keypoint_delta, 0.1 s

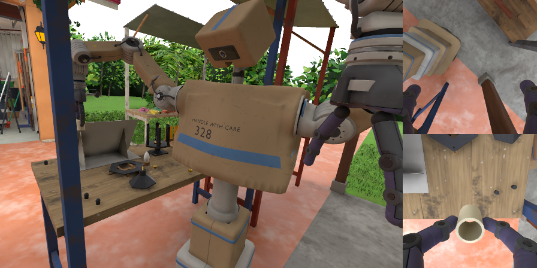R -521 200 836, 0 100 1, 68 1 -73, 28, tips 0 -22 145, 0 22 146. L 206 106 245, 0 100 0, 6 0 -100, 126, tips 0 75 146, 0 -74 147. Base. Camera 515, 2 24 97, 100 -9 0

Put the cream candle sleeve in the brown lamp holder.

R500501505509500489489500511t500509497i500484495 L499498506501499499501500499t500500500 B468484462
